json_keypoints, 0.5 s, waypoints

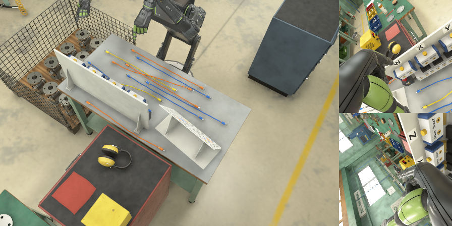R 515 -346 1305, 59 53 61, 67 11 -74, 72, tips 15 -12 123, 15 105 124, 6 44 74, -10 40 66, -21 39 60. L 490 97 1370, 0 0 -100, -100 0 0, 72, tips 15 12 123, 15 -105 124, 6 -44 75, -10 -40 66, -22 -39 59. Base. Camera 1391 815 2550, -42 -23 -88, -54 84 3
{"right": {"points": [444.3, -410.3, 1231.8, 483.8, -351.1, 1338.7, 545.3, -341.4, 1271.2], "thumb": [15.1, -12.3, 123.0], "index": [15.5, 105.5, 123.8], "middle": [5.9, 43.5, 74.1], "ring": [-10.1, 40.4, 66.1], "little": [-21.1, 39.5, 59.8]}, "left": {"points": [489.8, 97.2, 1490.1, 443.6, 97.3, 1370.2, 535.4, 97.4, 1370.0], "thumb": [15.1, 12.3, 123.0], "index": [15.5, -105.5, 123.8], "middle": [6.1, -43.6, 74.5], "ring": [-9.7, -40.4, 66.3], "little": [-21.6, -38.8, 59.3]}, "base": [0.0, 0.0, 0.000]}

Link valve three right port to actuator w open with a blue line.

{"right": {"points": [469.1, -302.2, 1129.6, 556.5, -355.7, 1207.1, 594.0, -289.0, 1156.6], "thumb": [14.9, -12.0, 123.1], "index": [15.7, 105.6, 124.2], "middle": [5.9, 43.5, 74.0], "ring": [-10.1, 40.6, 65.9], "little": [-20.9, 39.5, 59.8]}, "left": {"points": [489.8, 97.3, 1490.2, 443.6, 97.4, 1370.4, 535.4, 97.4, 1370.1], "thumb": [15.0, 12.0, 123.1], "index": [15.7, -105.6, 124.2], "middle": [6.1, -43.6, 73.8], "ring": [-9.8, -40.5, 66.2], "little": [-21.4, -38.8, 59.2]}}
